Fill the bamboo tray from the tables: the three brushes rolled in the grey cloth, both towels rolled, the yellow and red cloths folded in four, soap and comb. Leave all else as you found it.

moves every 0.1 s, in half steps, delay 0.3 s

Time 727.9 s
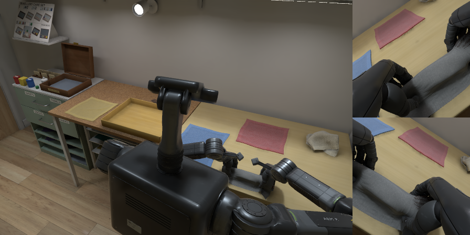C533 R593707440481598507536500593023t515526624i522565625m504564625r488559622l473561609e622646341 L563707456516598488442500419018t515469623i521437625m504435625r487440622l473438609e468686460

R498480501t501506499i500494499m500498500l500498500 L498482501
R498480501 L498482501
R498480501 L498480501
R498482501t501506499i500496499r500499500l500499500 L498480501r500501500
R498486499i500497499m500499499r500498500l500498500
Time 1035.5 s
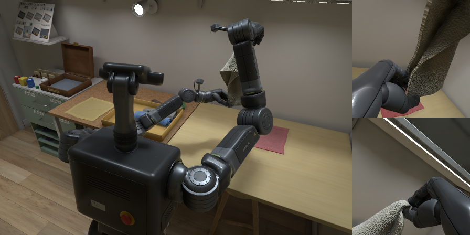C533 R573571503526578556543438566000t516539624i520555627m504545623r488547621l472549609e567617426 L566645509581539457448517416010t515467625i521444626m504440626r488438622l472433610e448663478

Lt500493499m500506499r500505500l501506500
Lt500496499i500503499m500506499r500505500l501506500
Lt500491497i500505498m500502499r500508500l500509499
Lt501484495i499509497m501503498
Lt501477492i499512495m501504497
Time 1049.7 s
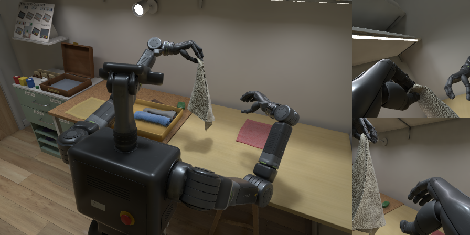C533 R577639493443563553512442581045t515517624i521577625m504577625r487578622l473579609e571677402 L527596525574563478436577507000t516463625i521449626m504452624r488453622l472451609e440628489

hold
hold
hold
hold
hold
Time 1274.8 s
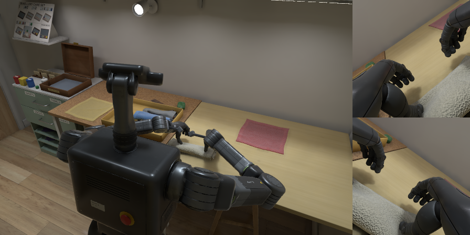C533 R539703501492595530526473593050t515514624i521579625m504579625r487580622l473582609e578671397 L510703516529595513446527420051t515486624i521421625m504420626r487421622l472418609e404672482

L499494498
L499496498502500499500
hold
hold
R496490493495500503500t500494500i500505500m500506500r500506500l500506500e508484506 L496490493492500502500t500505500i500495500m500495500r500494500l500495500
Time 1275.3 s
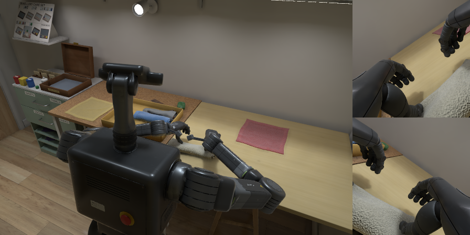C533 R539702502496592539525463590050t515514624i521579625m504579625r487580622l473582609e578674394 L510702517533592522447537424050t515486624i521421625m504420626r487421622l472418609e402674481

R495482487487500507500t500489500i500511500m500511500r500511500l500510499 L493484487485500506500t500511500i500489500m500489500r500488500l500489499
R494476483482500509500t500488500i500512500m500512500r500512500l500510498 L490476484481500507500t500512500i500488500m500489500r500488500l500489498
R492480484482500509500i500508500 L489478482481500507500i500492500
R492478484482500509500m500503500l500503499 L489478482481500507500
R492478484482500509500l500501500 L492478484481500507500
R492478486482498509500 L492478484481502507500
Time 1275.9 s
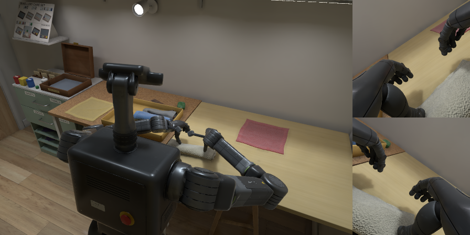C533 R538699499491595531526472592071t515504625i521590625m504590625r487591622l473592608e580670396 L509699514530595513446528420071t515496624i521410625m504410626r487409622l472407608e403672482

R492480486482498509500 L492478484481502507500
L493486489487500505500
R497492495495500503500 L497492495
hold
hold
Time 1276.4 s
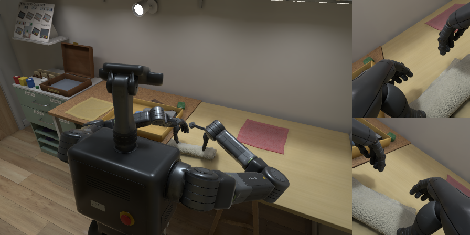C533 R536694495483597516527489596075t515502624i521592625m504592625r487592622l473593608e581665399 L507694510523597497444511418075t515498624i521408625m504409626r487408622l473410609e404666485

hold
R498500499t500494500i500506500m500506500r500506500l499505498 L497500497t500505500i500495500m500494500r500494500l499493497
R494504500501498502500t500490500i500510500m500511500r501510500l499508496 L497504495498498501500t500510500i500492501m500489500r500490500l500493497
R492506500499498502500l499508496 L497506495498496499500r500490500l500493497
R494506500499498502500i500505500r500505500 L497506495498496499500i500495499l499493497
R494504500499498502500r500502500 L497504495498496499500l499493497
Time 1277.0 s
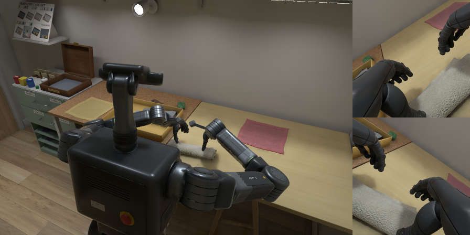C533 R536694495482597515527490596081t515499625i521595626m504595625r487595622l472595607e581665399 L506694509523597496445510417080t515501624i521405626m504406626r487405622l473408608e404666485

R494504500499498502500t500499500 L496504493498496499500l499494497
R492504500499498502500 L496504493498496499500
R491506498499498502500 L496506493
R493506498499496502500 L495506495498498499500
R494506500 L497506495498496499500
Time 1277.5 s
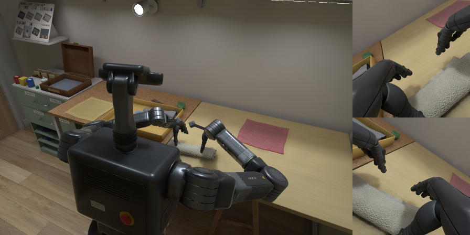C533 R534696496480597514526492596096t515491624i521602625m504603625r488603622l472599605e580666400 L506696508524597495448509415093t515508624i521402627m504398626r487397622l472400604e403668485

R494504500499498502500 L497504495496496499500
R492506500499498502500 L498504492
R494504500499498504500 L496504493498496499500
R494504500 L496506493498496499500
R494504500501498502500 L494504493498496499500
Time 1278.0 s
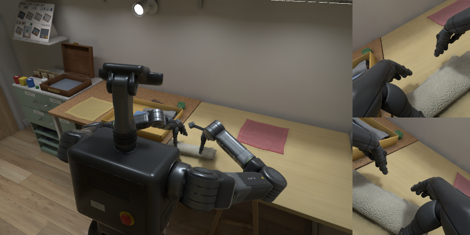C533 R532698496477597512523494597096t515491624i521602625m504603625r488603622l472599605e580667400 L505698507525596493450506414093t515508624i521402627m504398626r487397622l473400605e402669484

R492506500499496502500 L497506495
R494508500 L497508497498498501500
R498512499 L499512498e500498500
R499514498 L499514498498500501500
R499514498498500501500 L499514498498500501500
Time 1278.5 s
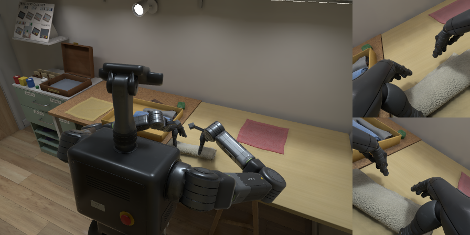C533 R531700496475596510521495598096t515491624i521602625m504603625r488603622l472599605e579667400 L504700506526596492452506412093t515508624i521402627m504398626r487397622l473400605e402670483

R499514498 L499516498
R499516498 L499514498
R499516498 L499514498
R499514498 L499514498
R499512498 L498516499
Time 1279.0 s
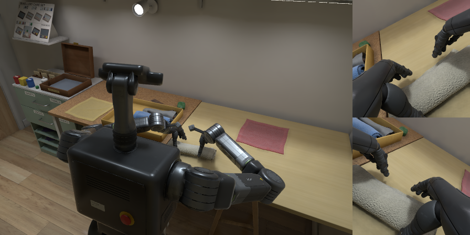C533 R531704496474596509521496598096t515491624i521602625m504603625r488603622l472599605e578669400 L504704506526596490453504412093t515508624i521402627m504398626r487397622l473400605e402671482

R500514500 L498514499
R498514501 L498514499
R499514498 L500512500
R499508498 L499508498
L499502498
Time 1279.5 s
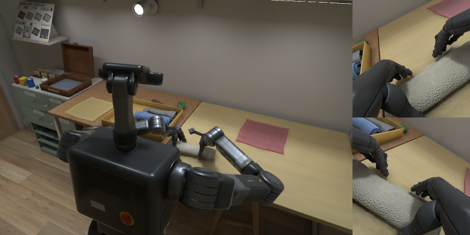C533 R531708496474596509521496598096t515491624i521602625m504603625r488603622l472599605e578670399 L504708506526596490453504412093t515508624i521402627m504398626r487397622l473400605e401673481

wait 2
Rt500506500i500497500m500494500r500495500l500494503 Lt500494500i500499499m500504500r500505500l500505503
R499496498t500511500i500491500m500489500r500489500l500489504 L500496500498500501500t500489500i500505499m500510500r500511500l500510504
R499496498498500501500t500512500i500491500m500488500r500488500l500489504 Lt500489500i500505499m500511500r500512500l500510504
Rm500488500r500488500l500490502 Lt500489499m500511499r500511500l500508502
Rt500505499i500493499m500488500r500488500l500489500 Lt500489500i500506499m500511500r500512500l500510501
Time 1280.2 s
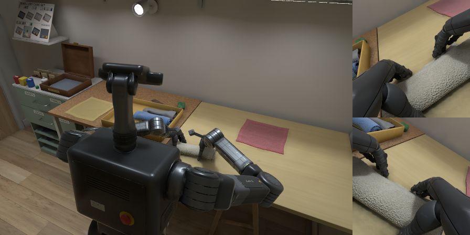C533 R531710496474596509521496598095t515492624i521601626m504602625r488602622l472598606e577671399 L504710505526596490453504412091t515507624i521403627m504399626r487398622l473401605e401674481

R499496498t500509500i500491500m500488500r500488500l500488500 L498496499t500487500i500509500m500512500r500512500l500513500
Rt500512500i500490500m500488500r500488500l500490500 Lt500488500i500510499m500512500r500512500l500512500
Rt500511500i500489500m500488500r500488500l500488500 Lt500490500i500510500m500512500r500512500l500512500
R500496500t500510500i500489500m500488500r500488500l500488500 L499498498498500501500t500491500i500511500m500513500r500512500l500513500
R500496500498500501500t500510500i500488500m500488500r500488500l500488500 Lt500491500i500512500m500512500r500513500l500512500
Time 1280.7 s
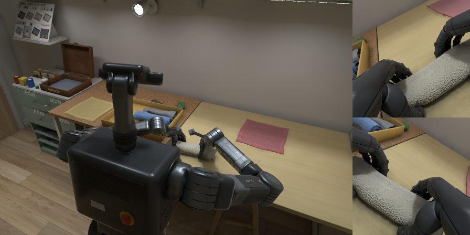C533 R531709496474596508521497598064t515506625i521587626m504583625r488583622l472579609e577671399 L504709506525596489453503412060t515489624i521413626m504416626r487417622l473418609e401674481

Rt500510500i500487500m500487500r500488500l500495500 L499496498t500491500i500513500m500513500r500513500l500505500
Rt500511500i500486500m500494500r500494500l500496500 Lt500490500i500513500m500506500r500506500l500505500
R499498498t500512499i500493499m500493499r500494500 Lt499489500i500512500m500506500r500506499
R499496498t499505499i500492499 L498496501t500497499i500503499m500503499l500504500
Rt499507498m500494498r500492499l500495500 Lt500491497i500505498m500507498r501507500l500505500
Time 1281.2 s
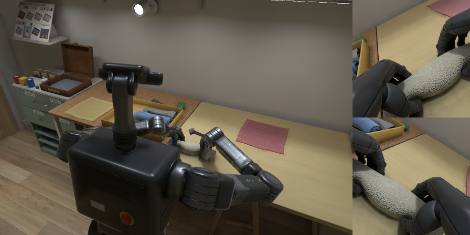C533 R531709496474596508521498598029t515522625i521568626m504565626r488563622l472563609e577671399 L504709505525596488453502412027t516475625i521431626m504436626r487437622l472436609e402673481

Rt499510497i500492498m500494498 Lt500486496i500508498m500509498r501507500l500506500
Rt500513497i499493498 Li500508498
hold
Rm500496499r500498500
Rt499510498i500494498r500498500l500499500
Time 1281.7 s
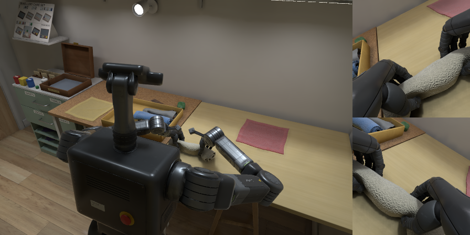C533 R530709496474596507521498598021t516525625i521562626m504561626r488557622l472558610e577671400 L504709506525596488453502412018t516471624i521437625m504439626r488443622l472442609e402673481

Rt499510498i500493498
Rt499511497m501496498r500497499l500498500
Rm501495498
hold
Rt499510498
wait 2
R501492498i499492498 L498492499
R501484498500502500500t499511497r500498500 L498484501
R501478498 L498478501500502500500
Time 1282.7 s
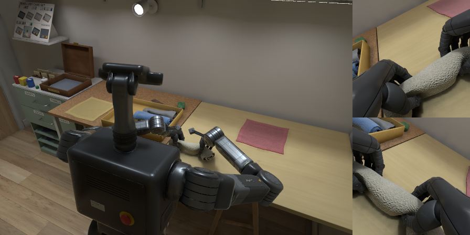C533 R530708496474596508521498598016t517529624i521561626m504559626r487555622l472555609e577671400 L504709506525596489453502412015t517470625i521438625m503441626r488445622l472445609e402673481

R500478500500502500500r500498500l500499500 L499478502
R500478500e506486507 L499476502i500506499m501505498
R500476500500502500500 L499476502
R501476498 L498478501
R499476498500502500500 L499476502500502500500i499506498m500506498r500503499l500501500
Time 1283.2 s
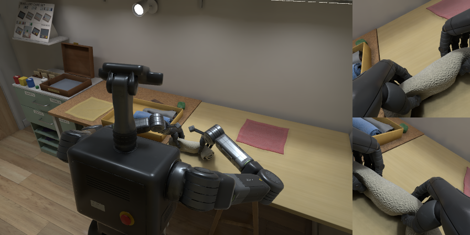C533 R530705496473596508522498597016t517529624i521560626m504559626r487554622l472554609e578669400 L504705506525596488452502412014t517469625i521438625m504442626r488445622l472445609e402671482

R499470502 L497470505t498488497
R496464507502504499500 L496462509502504499500
R496458509 L495460512502504499500e497474511
R494458508501504498500 L493458514502504499500i500506498
R494458508501504498500 L493458514502504499500
